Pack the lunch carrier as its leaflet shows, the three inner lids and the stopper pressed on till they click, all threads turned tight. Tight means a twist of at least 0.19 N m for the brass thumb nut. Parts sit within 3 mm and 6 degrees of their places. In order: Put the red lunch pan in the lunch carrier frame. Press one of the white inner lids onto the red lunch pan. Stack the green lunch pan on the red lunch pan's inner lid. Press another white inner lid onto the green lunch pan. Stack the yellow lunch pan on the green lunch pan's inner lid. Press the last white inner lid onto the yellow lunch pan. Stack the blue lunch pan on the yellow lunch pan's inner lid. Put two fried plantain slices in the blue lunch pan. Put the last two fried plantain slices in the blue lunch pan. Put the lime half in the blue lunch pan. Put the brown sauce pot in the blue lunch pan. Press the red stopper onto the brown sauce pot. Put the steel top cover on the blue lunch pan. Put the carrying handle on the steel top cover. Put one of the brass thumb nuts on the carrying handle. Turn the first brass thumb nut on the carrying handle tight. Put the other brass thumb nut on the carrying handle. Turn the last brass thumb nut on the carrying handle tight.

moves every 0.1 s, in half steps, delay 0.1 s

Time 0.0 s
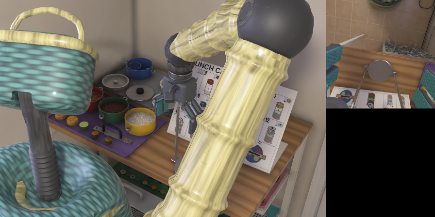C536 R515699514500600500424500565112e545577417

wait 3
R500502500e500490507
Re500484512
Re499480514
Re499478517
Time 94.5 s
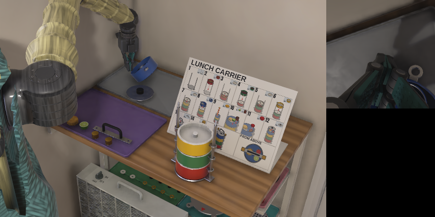C536 R469766702499600501594500535000e426641611

R511494496
R516492495
R517492494
R517494494
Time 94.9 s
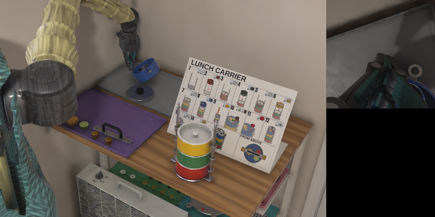C536 R471765702500600500593500536000e427640611

R517494494
R517494494
R519496496
R519498496
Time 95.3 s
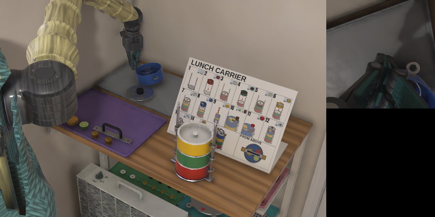C536 R474763701500600500593500536000e428639611

R519496493
R516488495
R510476497
R503468498
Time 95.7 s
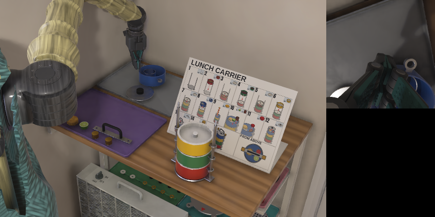C536 R478761700500600500593500536000e430637611

R499464498
R497476499
R500492500
hold
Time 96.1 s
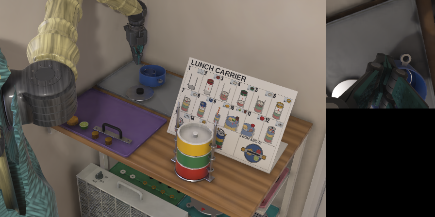C536 R478755699500600500593500536000e430632610

hold
R503498493497516499510
R508498486493534500512
R514500480492548502500
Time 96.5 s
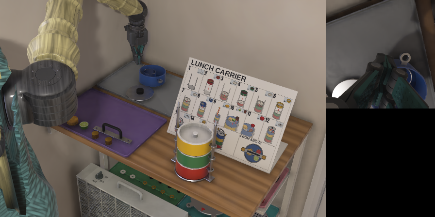C536 R479756699500600500595500531000e430633610

R517502478492556502506
R516502481492550502500
R510500485494536501500
R505498492497520502500
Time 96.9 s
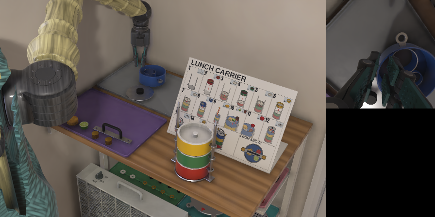C536 R482756695497600494600502494016e430635610

R501498497
hold
hold
R496510498
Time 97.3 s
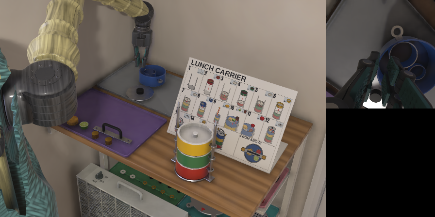C536 R483756694496600493599503485016e431635610

R495522496499498498500e489520502
R497528495
R498530497
R499526498
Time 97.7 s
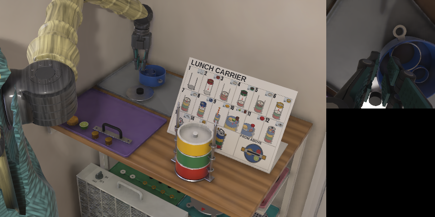C536 R483760694497600492599502486016e430639611

R499522498
R498512497
hold
R497498499
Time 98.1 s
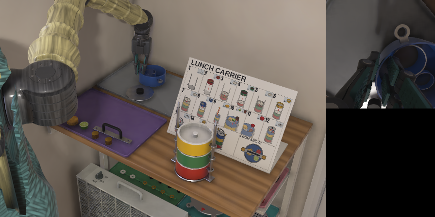C536 R483765693497600492599502486016e431642611

R500498500502500499484
R500500500
R499498498500500500500
hold
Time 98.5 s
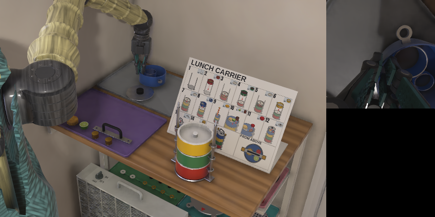C536 R483765693497600493599502486007e430642611

hold
hold
R500478500
R500452500
R499422498
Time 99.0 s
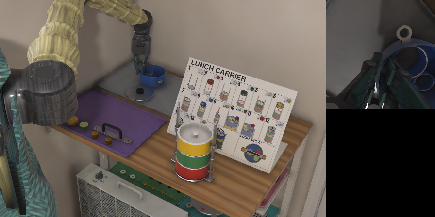C536 R483764693497600493599502486007e430640611

R497400495
R495382480
R493378462499498498500
R492382440499494498500e455390464
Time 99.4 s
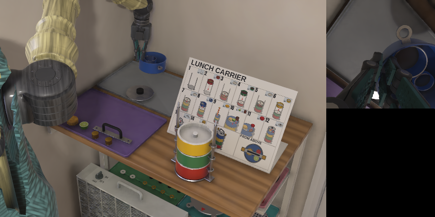C536 R482744692496600493599503486007e427625608

R490392422499494498500
R489402408499494498500
R493410399499492498500
R497420390499490498500
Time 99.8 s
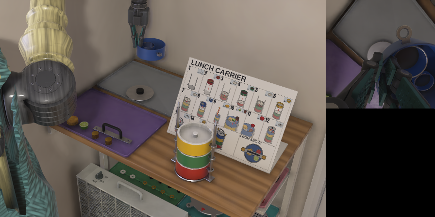C536 R480721676497600494599502490007e418600599

R501426385499490498500
R503434381499492498500
R507438379499492498500
R511444379499490498500
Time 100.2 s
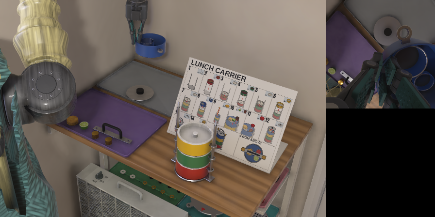C536 R480704649498600496600502497007e412572580

R518450378501490497500
R524456376501490497500
R530458375499490498500
R535464376499490498500
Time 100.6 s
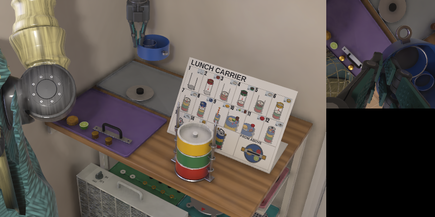C536 R484694622499600497600501505007e413556564

R540470376499490498500
R547474376501490497500
R552480378501490497500
R558488379499490498500
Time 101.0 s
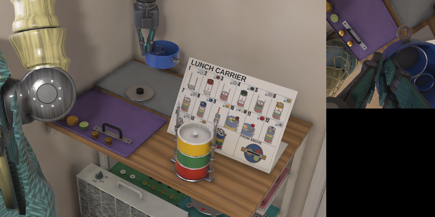C536 R493688596500600499599500513007e421544549

R563496380499490498500
R568506384501490497500
R570516388501490497500
R572532394500490496500
